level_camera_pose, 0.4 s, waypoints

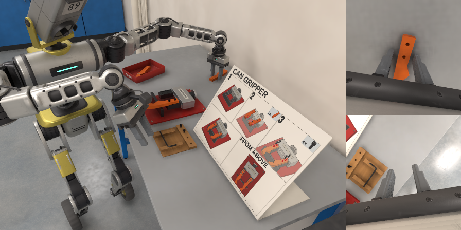R -81 503 559, 40 90 -14, -33 0 -95, 36. L 234 640 1208, 0 100 0, -67 0 74, 40. Base. Camera 657, 0 60 80, 100 0 0
R480626390540590486467500405036 L559660552500600500433500574040 B500500500

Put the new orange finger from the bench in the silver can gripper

R480626389540591486467500406036 L559660552500600500433500574000 B500500499
